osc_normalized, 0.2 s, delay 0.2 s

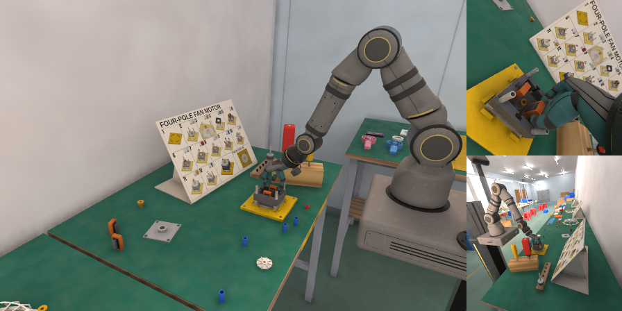R 470 -23 61, 1 -13 -99, 100 -2 1, 20, tips 13 17 104, 12 62 105, 6 37 60. Base. Camera 150 857 577, 44 -81 -40, -88 -48 1

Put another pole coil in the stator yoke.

[0.003, 0.000, 0.131, 0.000, 0.000, 0.000, 0.38, 0.000, -0.012, 0.000, 0.000, 0.009, 0.000, 0.000, 0.000, 0.000, 0.000, 0.000, 0.000]
